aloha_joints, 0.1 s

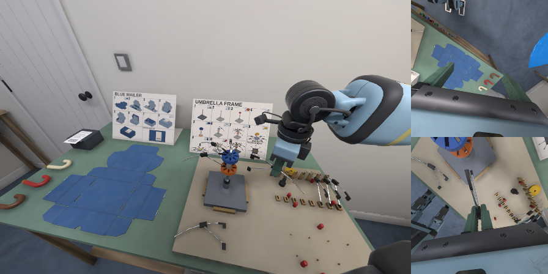R joints 132 62 -95 123 -76 95 19, 404 -275 1046, 0 0 -100, 67 -74 0, 8. L joints 24 129 22 87 130 -108 12, 370 467 1292, 0 0 -100, 0 100 0, 110. Torso joints 431. Base. Head -12 36. Camera 186 -18 1357, 79 -17 -59, -21 -98 0
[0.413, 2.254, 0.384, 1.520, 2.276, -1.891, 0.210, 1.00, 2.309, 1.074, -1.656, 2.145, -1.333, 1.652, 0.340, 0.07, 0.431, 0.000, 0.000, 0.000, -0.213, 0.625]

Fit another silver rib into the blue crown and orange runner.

[0.415, 2.254, 0.385, 1.517, 2.277, -1.893, 0.209, 1.00, 2.338, 0.952, -1.673, 2.164, -1.294, 1.607, 0.839, 0.00, 0.430, 0.000, 0.000, 0.000, -0.212, 0.625]
